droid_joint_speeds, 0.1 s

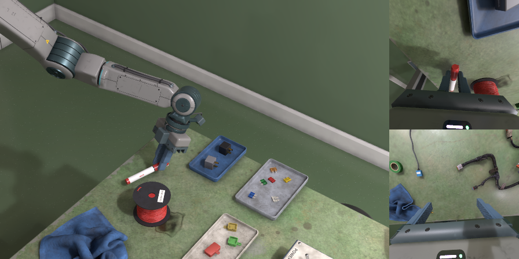R joints 48 0 68 0 -116 0, 725 -239 264, 0 0 -100, 0 -100 0, 110. L joints 26 30 54 46 -98 51, 557 487 40, -14 -38 -92, 93 -36 1, 17. Torso joints 918. Camera 1362 -578 1314, -41 64 -65, 82 58 5

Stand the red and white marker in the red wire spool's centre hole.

[0.01, 0.00, -0.03, 0.00, 0.02, 0.00, 0.00, -0.22, 0.00, 0.92, -0.43, -0.07, 0.37, 0.87, 0.000]
